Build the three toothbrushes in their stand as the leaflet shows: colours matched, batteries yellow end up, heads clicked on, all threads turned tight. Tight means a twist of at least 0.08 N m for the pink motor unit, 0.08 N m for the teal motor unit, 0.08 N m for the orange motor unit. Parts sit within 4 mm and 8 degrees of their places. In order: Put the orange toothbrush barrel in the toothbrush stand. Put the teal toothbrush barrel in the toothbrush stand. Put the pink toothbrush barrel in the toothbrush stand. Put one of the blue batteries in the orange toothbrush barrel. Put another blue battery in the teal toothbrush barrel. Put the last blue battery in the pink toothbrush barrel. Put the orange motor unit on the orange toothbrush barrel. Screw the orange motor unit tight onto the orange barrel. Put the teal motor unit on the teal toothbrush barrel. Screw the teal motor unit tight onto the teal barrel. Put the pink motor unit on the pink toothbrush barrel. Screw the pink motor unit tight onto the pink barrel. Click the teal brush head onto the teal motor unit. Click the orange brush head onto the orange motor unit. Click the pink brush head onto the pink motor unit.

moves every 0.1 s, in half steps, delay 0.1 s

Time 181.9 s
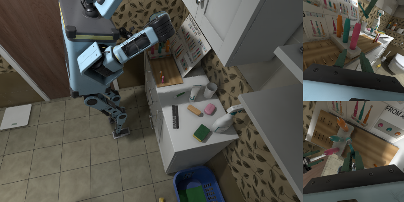C557 R523699501520595525579500439011e514613420 L490726532583520447446500416040e368722556

R494466512537452479500e506496435
R495476514540452483500e514514429
R499482516542454486500e523538428
R502490513538458491500e525550436
R503492508525476496500e512528463
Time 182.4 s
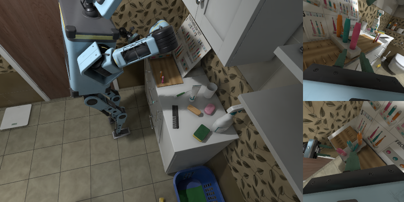C557 R522691505515574566597500478000e517614402 L490726532583520447446500416040e368722556

Re504510489
R500498503
R498502501500500500500
hold
hold
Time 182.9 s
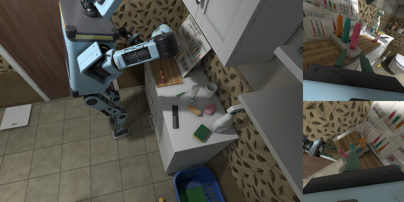C557 R522691506511569572599500485000e518618398 L490726532583520447446500416040e368722557

R498500501
R492502503501498502500
R482504506504494505500
R470508507503488508500
R457508513506484511500
